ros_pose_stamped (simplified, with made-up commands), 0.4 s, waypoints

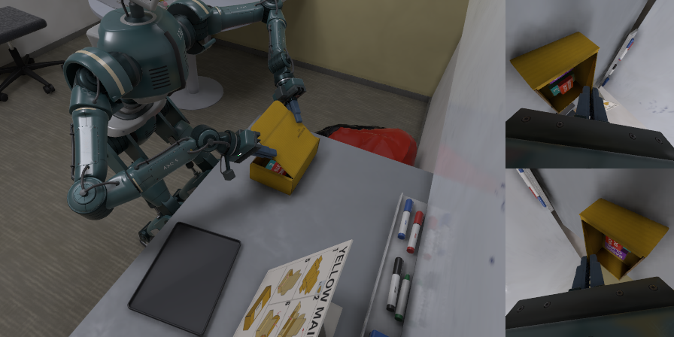R 506 -68 871, 62 62 -48, -59 -2 -81, 4. L 509 114 870, 63 -62 -47, 59 -2 81, 4. Base. Camera 773 -712 1531, -31 62 -72, 88 47 3
right_pose: {position: {x: 0.5058, y: -0.0680, z: 0.8706}, orientation: {x: -0.709, y: 0.485, z: -0.096, w: 0.503}}
right_gripper: {position: 0.0040}
left_pose: {position: {x: 0.5095, y: 0.1143, z: 0.8697}, orientation: {x: 0.706, y: 0.486, z: 0.098, w: 0.505}}
left_gripper: {position: 0.0038}
base: {forward: 0.0000, left: 0.0000, turn_left: 0.000}

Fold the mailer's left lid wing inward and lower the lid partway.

right_pose: {position: {x: 0.5062, y: -0.0683, z: 0.8694}, orientation: {x: -0.709, y: 0.487, z: -0.091, w: 0.502}}
right_gripper: {position: 0.0003}
left_pose: {position: {x: 0.5092, y: 0.1210, z: 0.8676}, orientation: {x: 0.701, y: 0.492, z: 0.093, w: 0.507}}
left_gripper: {position: 0.0438}
base: {forward: -0.0001, left: -0.0001, turn_left: -0.001}
